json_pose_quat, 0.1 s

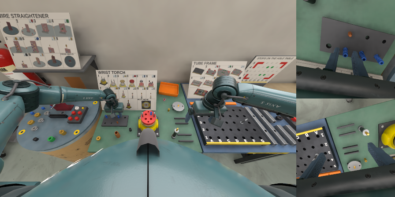R 342 -242 221, 1 0 -100, 1 100 0, 104. L 477 212 41, 0 -1 -100, 0 100 -1, 31. Base. Head 0 49. Camera 108 0 643, 66 0 -75, 0 -100 0
{"right": {"position": [0.342, -0.242, 0.221], "rotation": [0.005, 0.003, 1.000, -0.001], "gripper": 0.104}, "left": {"position": [0.477, 0.212, 0.041], "rotation": [0.002, -0.002, 1.000, -0.003], "gripper": 0.031}, "base": [0.000, 0.000, 0.000], "head": [-0.001, 0.850]}

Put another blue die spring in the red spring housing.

{"left": {"position": [0.477, 0.211, 0.038], "rotation": [0.003, -0.002, 1.000, -0.003]}, "head": [-0.002, 0.849]}
